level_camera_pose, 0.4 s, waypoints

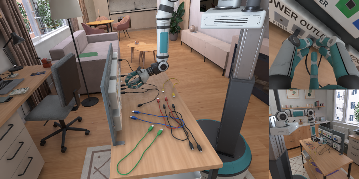R -86 489 974, -91 41 -7, 5 28 96, 25, tips 0 -20 146, 19 -6 146, 12 16 147, -12 16 146, -20 -6 147. Base. Camera 1410, -4 48 87, 100 9 0
R478622494409541493505528596025t500500500i500500500m500500500r500500500l500500500 B500500500

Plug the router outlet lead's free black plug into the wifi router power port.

R496614494411545490502526596025
